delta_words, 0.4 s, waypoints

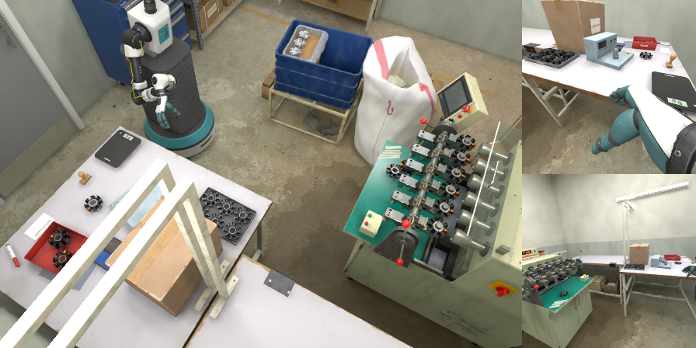R -495 1575 1335, 50 81 -31, -45 -7 -89, 96, tips 15 -9 124, 21 102 125, 4 103 125, -13 103 121, -28 101 104. Base. Camera 2469, 0 85 53, 100 0 0

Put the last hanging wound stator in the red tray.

R left 1 up 1 tipaway 0t500499499i500501500m500500500r500501500l500502499 B512525490
